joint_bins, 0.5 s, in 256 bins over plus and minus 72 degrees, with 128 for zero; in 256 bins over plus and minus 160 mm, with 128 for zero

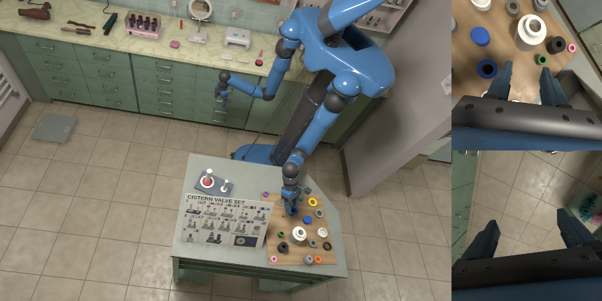R joints 34 -6 118 0 -112 -34, 335 -389 837, 0 0 -100, 0 100 0, 94. L joints 25 18 116 -32 -111 -123, 454 514 1012, 4 57 -82, 98 13 14, 46. Torso joints 673. Base. Camera 1170 714 2287, -38 -41 -83, -86 49 15

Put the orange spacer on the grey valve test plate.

128 128 128 128 128 128 255 152 147 95 131 134 129 124 128 128 128 128
